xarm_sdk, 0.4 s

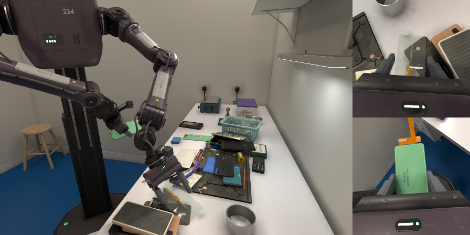R 183 184 887, -55 48 -68, 82 18 -54, 72. L 603 227 789, 53 27 -80, 22 -96 -18, 77. Camera 1027 4 1214, -84 44 -32, 48 88 -3
right.set_servo_cartesian([183.2, 183.5, 887.5, -141.8, -29.8, 80.8])
right.set_gripper_position(554)
left.set_servo_cartesian([602.5, 227.0, 788.7, -167.4, -34.8, 5.8])
left.set_gripper_position(593)

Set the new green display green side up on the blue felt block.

right.set_servo_cartesian([183.0, 183.6, 887.6, -141.8, -29.8, 80.8])
right.set_gripper_position(425)
left.set_servo_cartesian([601.8, 228.0, 796.3, -167.5, -34.9, 5.8])
left.set_gripper_position(640)
